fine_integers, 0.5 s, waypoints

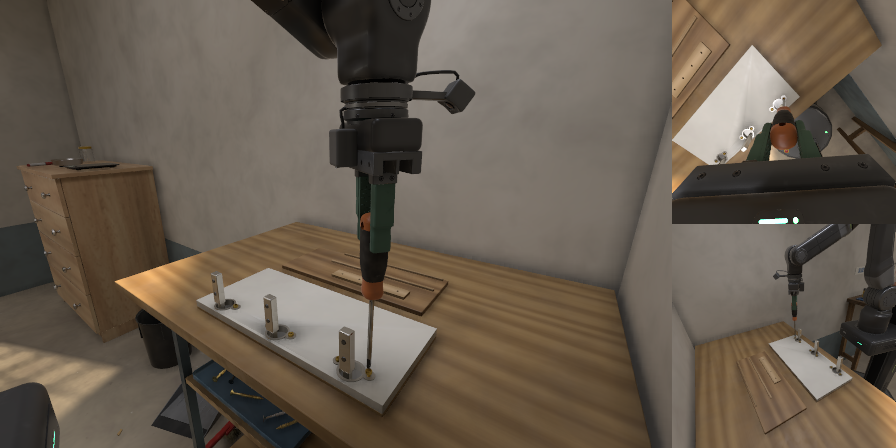R 486 -98 1010, 0 0 -100, -42 -91 0, 31. Base. Camera 248 -323 1120, 61 74 -28, 77 -64 -1
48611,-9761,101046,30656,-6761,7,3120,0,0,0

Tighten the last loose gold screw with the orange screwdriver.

48603,-9610,101095,29165,11679,-5,2257,-17,-6,0
